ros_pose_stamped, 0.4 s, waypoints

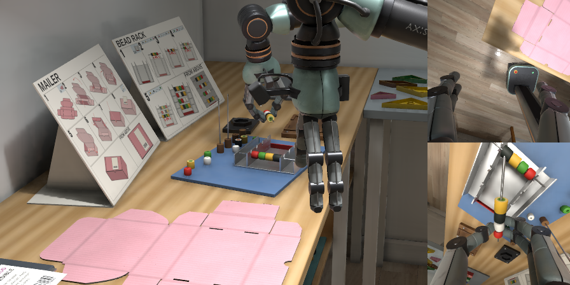R 331 -436 115, -16 -20 -97, 97 12 -19, 11, tips 0 -14 145, 12 15 146, -12 13 146. L 396 363 262, 0 0 -100, 0 -100 0, 126, tips 0 75 145, 12 -74 147, -12 -74 147. Base. Camera 586 1206 599, -7 -95 -32, -100 8 -2
right_pose: {position: {x: 0.3312, y: -0.4362, z: 0.1149}, orientation: {x: 0.650, y: 0.749, z: -0.131, w: 0.006}}
right_gripper: {position: 0.0114}
right_thumb: {thumb_x: 0.0000, thumb_y: -0.0142, thumb_z: 0.1450}
right_index: {index_x: 0.0115, index_y: 0.0152, index_z: 0.1460}
right_middle: {middle_x: -0.0115, middle_y: 0.0133, middle_z: 0.1465}
left_pose: {position: {x: 0.3959, y: 0.3630, z: 0.2616}, orientation: {x: 1.000, y: 0.000, z: -0.001, w: 0.001}}
left_gripper: {position: 0.1261}
left_thumb: {thumb_x: 0.0000, thumb_y: 0.0751, thumb_z: 0.1454}
left_index: {index_x: 0.0115, index_y: -0.0741, index_z: 0.1465}
left_middle: {middle_x: -0.0115, middle_y: -0.0741, middle_z: 0.1465}
base: {forward: 0.0000, left: 0.0000, turn_left: 0.000}

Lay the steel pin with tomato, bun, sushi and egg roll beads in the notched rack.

right_pose: {position: {x: 0.3249, y: -0.4239, z: 0.1132}, orientation: {x: 0.826, y: 0.553, z: -0.039, w: 0.100}}
right_gripper: {position: 0.0000}
right_thumb: {thumb_x: 0.0000, thumb_y: -0.0062, thumb_z: 0.1418}
right_index: {index_x: 0.0115, index_y: 0.0096, index_z: 0.1440}
right_middle: {middle_x: -0.0115, middle_y: 0.0069, middle_z: 0.1442}
left_pose: {position: {x: 0.3961, y: 0.3631, z: 0.2615}, orientation: {x: 1.000, y: 0.000, z: -0.001, w: 0.000}}
